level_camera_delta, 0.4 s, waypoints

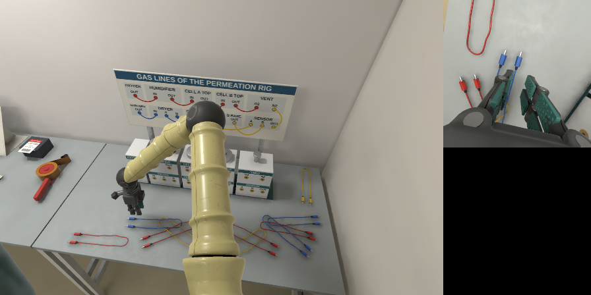R -374 1006 646, -5 100 0, 4 0 100, 26. Camera 1945, 2 68 73, 100 -3 0

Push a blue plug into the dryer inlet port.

R493569493
